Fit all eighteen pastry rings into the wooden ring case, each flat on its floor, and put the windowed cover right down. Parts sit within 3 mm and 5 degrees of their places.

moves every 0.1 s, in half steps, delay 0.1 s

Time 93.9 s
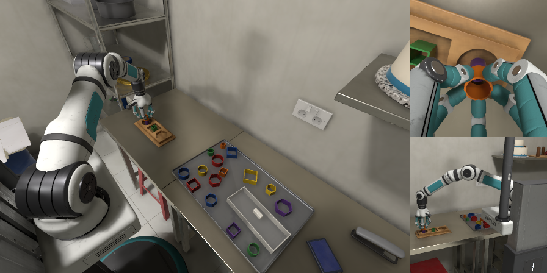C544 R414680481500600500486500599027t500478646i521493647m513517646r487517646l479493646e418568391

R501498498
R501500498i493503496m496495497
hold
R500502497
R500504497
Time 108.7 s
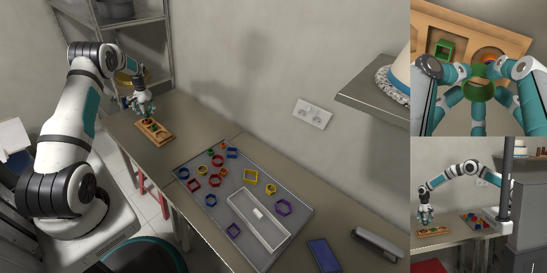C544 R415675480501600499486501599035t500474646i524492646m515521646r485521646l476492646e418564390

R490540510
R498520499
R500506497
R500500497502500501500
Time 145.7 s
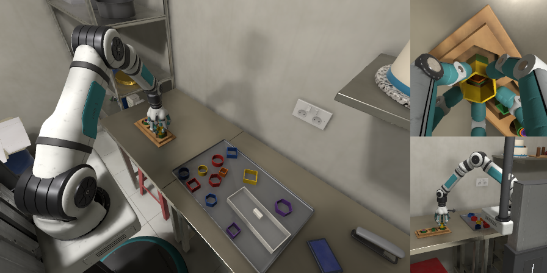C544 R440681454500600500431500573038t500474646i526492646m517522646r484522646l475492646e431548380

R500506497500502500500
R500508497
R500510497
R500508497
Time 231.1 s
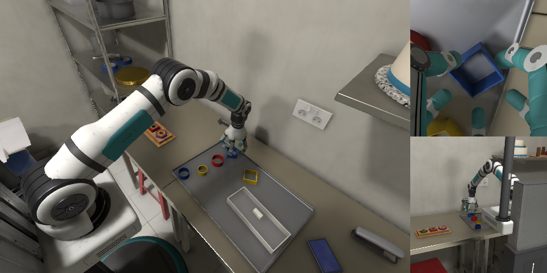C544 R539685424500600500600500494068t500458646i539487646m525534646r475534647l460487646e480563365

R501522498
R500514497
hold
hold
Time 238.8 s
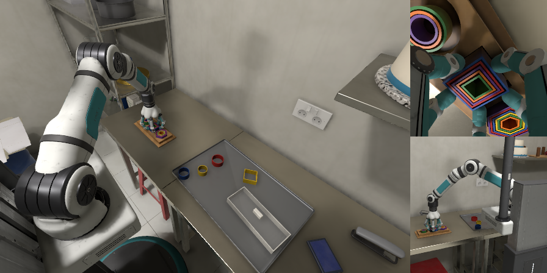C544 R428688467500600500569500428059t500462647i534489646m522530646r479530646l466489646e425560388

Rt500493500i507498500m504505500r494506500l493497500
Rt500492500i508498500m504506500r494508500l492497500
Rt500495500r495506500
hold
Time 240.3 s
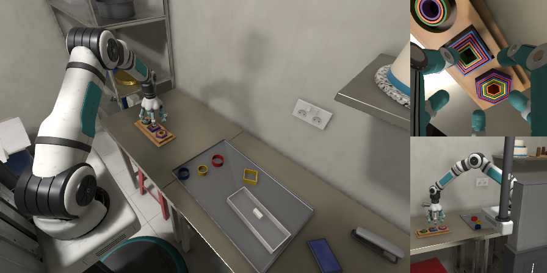C544 R436670462500600500573500431075t500454647i543486646m526537646r473537646l457486646e429544378

R592484441500488500500
R593496440499488502500
R593498440498490499500
R594498438498490499500
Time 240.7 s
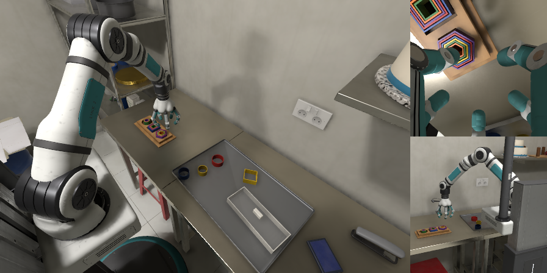C544 R456667450499600501579501438075t500454647i543486646m526537646r473537646l457486646e439538372

R594498438500488500500
R594498438500488500500
R593498440498488499500
R593498440500488497500
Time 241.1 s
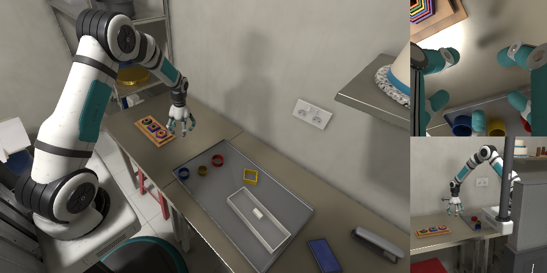C544 R476667437499600500584501445075t500454647i543486646m526537646r473537646l457486646e448536366

R593498440501490498500
R595496441500490500500
R594498438498488499500
R594498438498488499500
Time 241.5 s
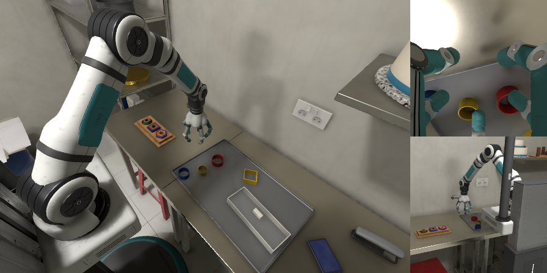C544 R497667424499600500588501452075t500454647i543486646m526537646r473537646l457486646e457535360

R593498440500490500500
R595498441501490498500
R593498440500488497500
R593498440498488499500
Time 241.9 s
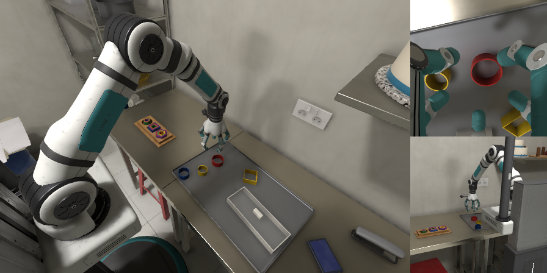C544 R517667411500600501592501460075t500454647i543486646m526537646r473537646l457486646e467536354

R593498440500488500500
R594498438500488500500
R594500438498490499500
R592508441500490497500
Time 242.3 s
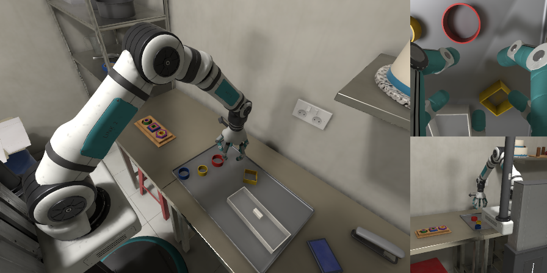C544 R537667399499600500595501469075t500454647i543486646m526537646r473537646l457486646e477541349

R588522443501488498500
R573544453500490500500
R554564465500492500500
R527562480500494497500
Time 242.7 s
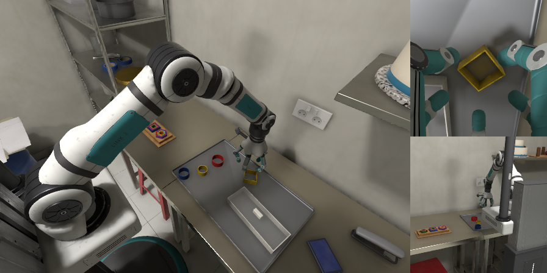C544 R555674388499600500597501476075t500454647i543486646m526537646r473537646l457486646e487551346

R510546490
R500522497
R498508499
hold
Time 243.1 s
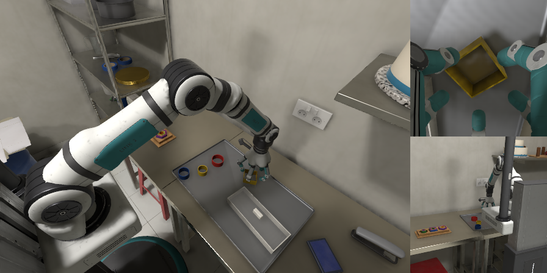C544 R557683386500600500598500478075t500454647i543486646m526537646r473537646l457486646e489555346

hold
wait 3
R497498500
hold
hold
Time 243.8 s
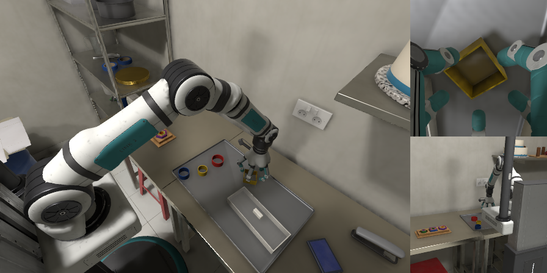C544 R557683386500600500597500478075t500454647i543486646m526537646r473537646l457486646e489555347

hold
R500510497
R498522499
R498528499
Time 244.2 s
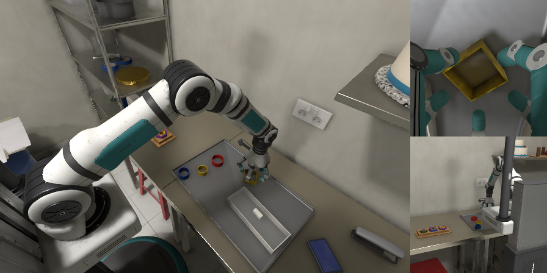C544 R557686386500600500597500478075t500454647i543486646m526537646r473537646l457486646e490556347

R498524499
R500514497
hold
hold
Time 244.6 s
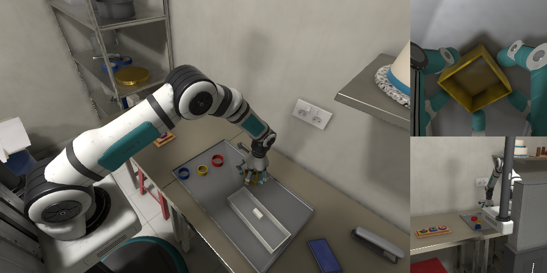C544 R557689386500600500597500478075t500454647i543486646m526537646r473537646l457486646e491559348

R498498499
Rt500502500i499500500m500499500r501499500l501500500
Rt500505500i496501500m498496500r503496500l504501500
Rt500505500
Rt500505500i496501500m497497500r503496500l504501500
Rt500501500i499500500m499499500r501499500l501500500
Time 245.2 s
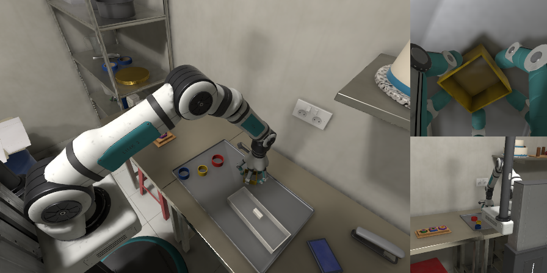C544 R557689386500600500597500478066t500459647i539487646m524534646r476534647l461487646e491559348

Rt500504499i496501499m497496499r502496499l504501499
R498496499t500506498i493502498m496493498r504494498l507502498
R498480499m496494498
R497458500t500507498i495502499m497494498r504494498l506502498
R489432504500502500500
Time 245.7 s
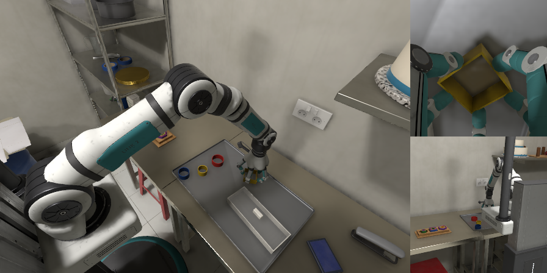C544 R557685387500600500597500478063t500460646i536488645m523532646r477533646l463488646e490556347

R477416510500506500500r503494499l506502499
R455418526500510500500r502494499
R433436539500510503500
R417462550500510503500
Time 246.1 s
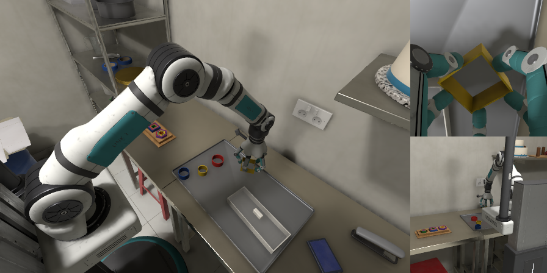C544 R548669392500600500596500472063t500460646i535488646m523532646r477532646l463488646e481544347

R410482553500512500500
R406494555500512500500
R405498556500512500500
R405498556500512500500
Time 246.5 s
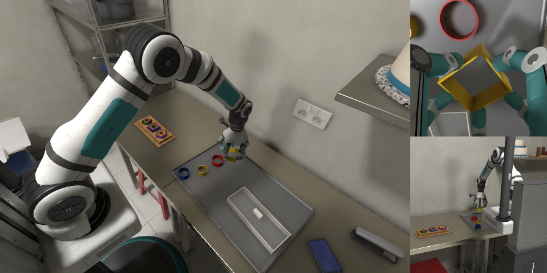C544 R528667405501600500593499464063t500460646i535488646m523532646r477532646l463488646e471538352

R406498555502512501500
R408498556500510503500
R408498556500510503500i496501499m498494499r502493498
R406498555502512501500
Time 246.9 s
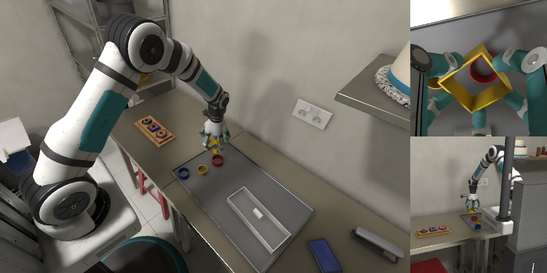C544 R508667417500600500590500456063t500460646i535488646m523532646r477532646l463488646e461536358

R406498555502512501500
R406498555500510500500
R408498556500510500500
R408498556502512501500
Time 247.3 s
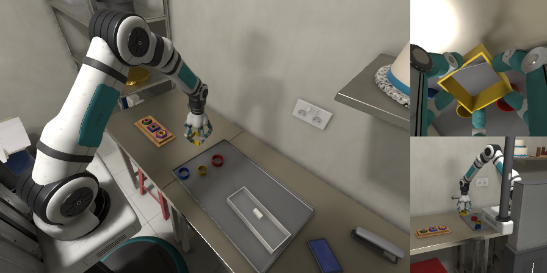C544 R488667430500600500586499448063t500460646i535488646m523532646r477532646l463488646e452535364

R408496553502512501500
R408496553502512501500
R406498555502512501500
R406500555500510500500r501493499
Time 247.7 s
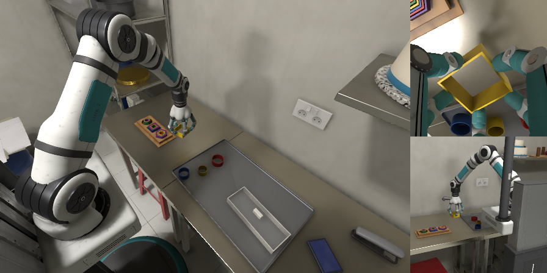C544 R468667442500600500580500441063t500460646i535488646m523532646r477532646l463488646e443537369

R406498555500510500500
R408496556502512501500
R408498556502512501500
R408504556502512501500
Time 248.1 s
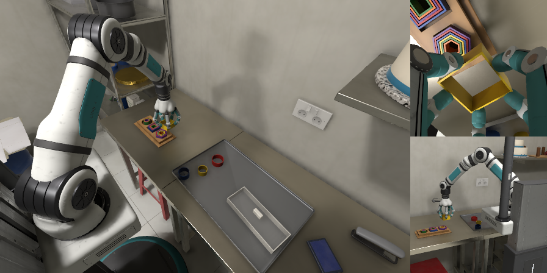C544 R447667455501600500575500434063t500460647i535488646m523532646r477532646l463488646e433541375

R410512553502510501500
R422532544502510501500
R438550536502510501500
R463554520
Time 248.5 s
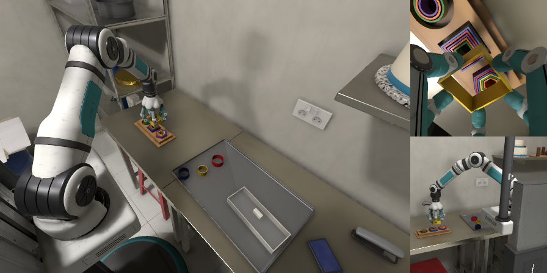C544 R430674466500600500570500428063t500460647i535488646m523532646r477532646l463488646e426551383

R485542506
R497522500
R500506497
hold
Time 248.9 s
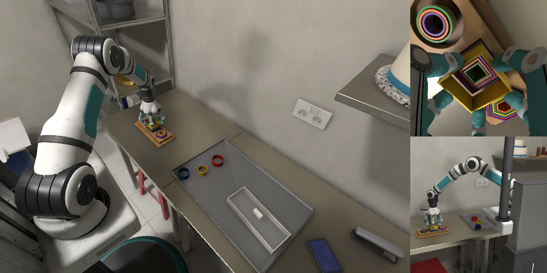C544 R428680467500600500569500428063t500460647i535488646m523532646r477532646l463488646e425555385

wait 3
Ri495501499m499495499r501493498l507501498
R501496496
hold
hold
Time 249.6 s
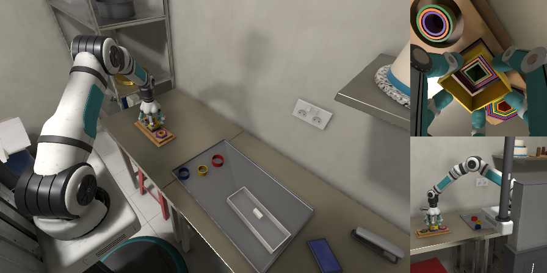C544 R429680467500600501569500428063t500460647i535488646m523532646r477532646l463488646e425555385

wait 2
R500498497500502500500
R500500497
R500502497
R500504497
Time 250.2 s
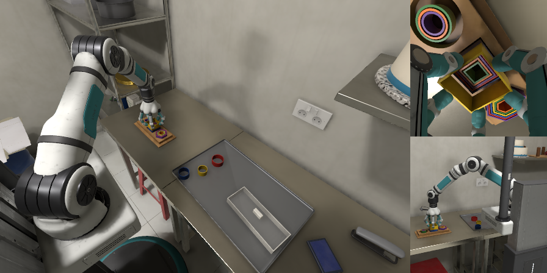C544 R428681467500600500569500427063t500460647i535488646m523532646r477532646l463488646e425555385

R500504497
R500506497
R500508497
R500508497
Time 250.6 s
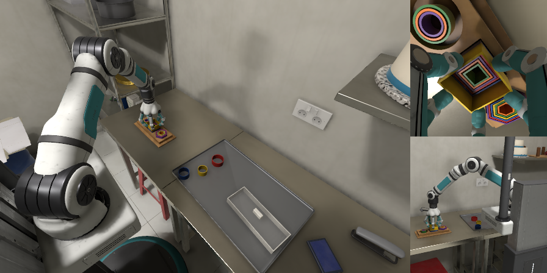C544 R428683467500600500569500427063t500460647i535488646m523532646r477532646l463488646e425556386

R500508497500498500500
R500508497
R500508497500500500500
R500508497
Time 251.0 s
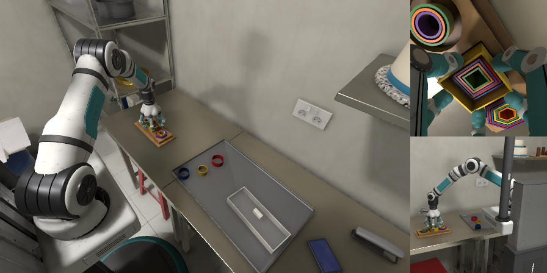C544 R428685467500600500569500428063t500460647i535488646m523532646r477532646l463488646e425558387

R500508497
R500506497
R500506497t500506498m500494498r500494498l506502498
R500506497
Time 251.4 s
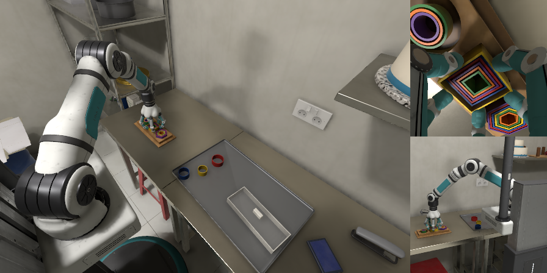C544 R428687466500600500569500428063t500460647i535488646m523532646r477532646l463488646e425559387

R501506498
hold
hold
hold
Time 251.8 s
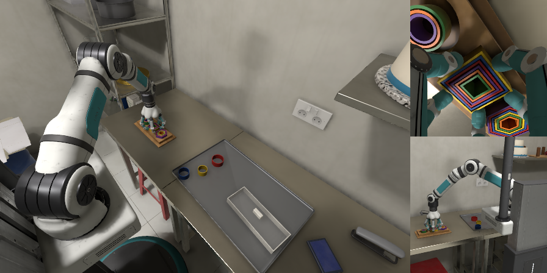C544 R429688467500600500569500428063t500460646i535488646m524531646r477532646l463488646e425560388

Rt500503499i497500499m500497499r500497499l503501499
Rt500501500i499500500m500499500r500500501l500500501
Rt500499500i501500500m500501500r500501500l499500500
Rm501501500r499501500
Rt500499500i501500500m501501500l499500500
Rt500499500i501499500m501501500r499501500l499499500
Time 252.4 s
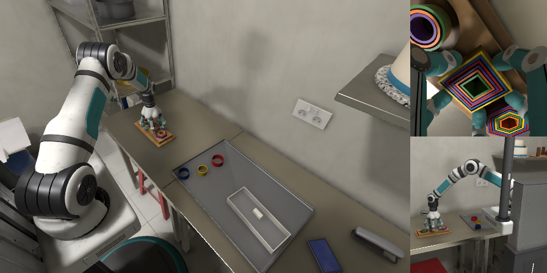C544 R429688467500600500569500428069t500457647i538487646m525534646r475534646l460487646e425560388

Rt500498500i502499500m502502500r498501500l498499500
Rm501501500
Ri504499500m501501500r499501500l498500500
Rm501501500r499501500l498500500
Rr499501500
Ri502500501m501501501
R500488497
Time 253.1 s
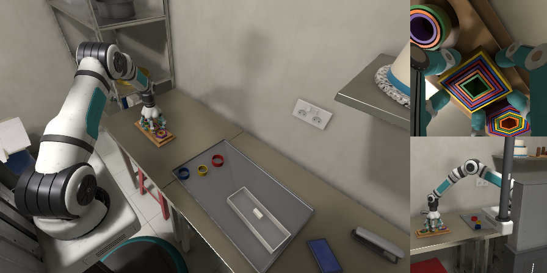C544 R429688467500600500569500428071t500456647i541486646m526535646r474535646l458487646e425560388

R500474497
R502454494
R507434488
R521424476
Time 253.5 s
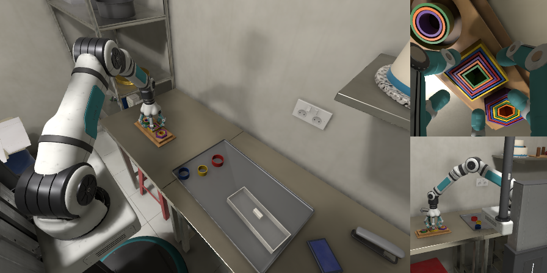C544 R429679466500600500569500428072t500456647i542486647m527536647r474535646l458486646e425553385

R537428460500502500500
R548444449
R553466442
R550484447
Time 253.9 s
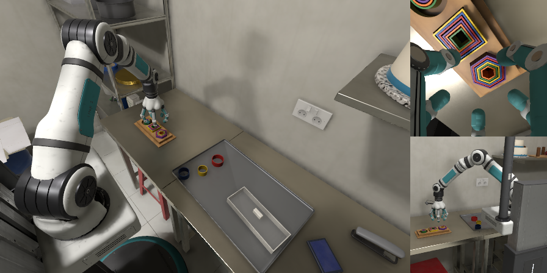C544 R439668456500600501568501427072t500456647i542486647m527536647r474535646l458486646e430541376

R537494460498502499500
R522496474
hold
R501498496500500500500
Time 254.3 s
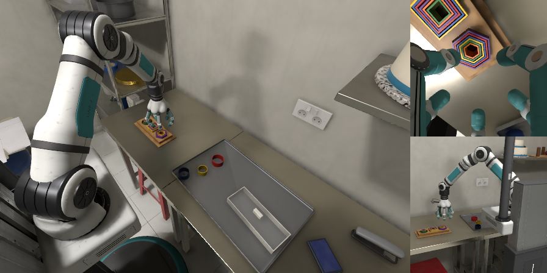C544 R444667450500600500568500426072t500456647i542486647m527536647r474535646l458487646e432538373

hold
hold
R514498485t500504500i496502500m497497500r502498501l503501501
R528498469500502500500t500505500i495502500m496496500r504495501l504501501
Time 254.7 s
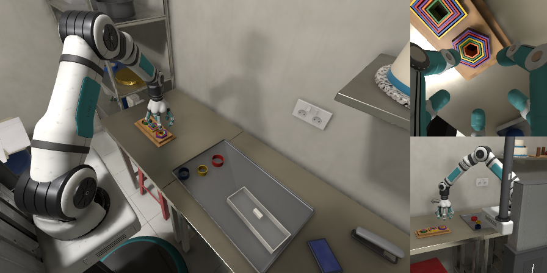C544 R445667450500600500568500427071t500457647i542486647m526535647r474535646l459487647e433538373

R547496450t500505500i494502500m496496500r503496500l505501500
R561496436500502500500t500505500i494502500m497496500r503495500l506502500
R571498426500502500500t500501499i498500499m499499499r501498499l502501499
R575498421500502500500t500508497i489504496m493490496r508490496l512504496
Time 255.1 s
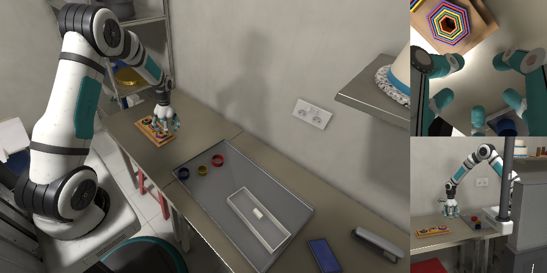C544 R457667437500600500567500425059t500463647i535489647m522531647r478530647l464488647e438533366

R576498419500502500500t500501500i498501500m499498500r501499500l502501500
R576498419500502500500t500503500i495502499m497496499r503496499l506502499
R575498421498502499500t500512496i483505493m490486493r510486493l517505493
R576498422498502499500t500500501i502499501m501501501r499501501l498499501
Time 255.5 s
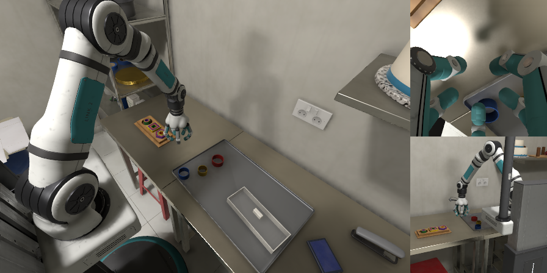C544 R474667420499600500565501424042t500469645i527492644m517523644r483523644l474491644e445528358

R575498421498502499500
R575500421500502500500
R575510421501504498500
R571522426
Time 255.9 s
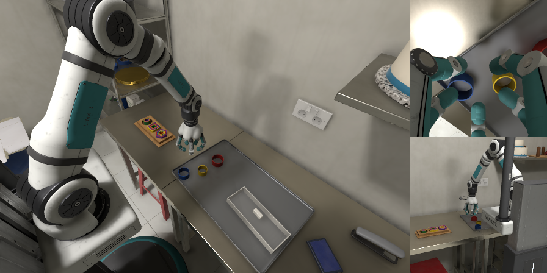C544 R490668404499600501564501423051t500466647i532489646m520527646r480527646l468489647e453526351

R559544439498502499500
R541564456
R524562475
R508544489
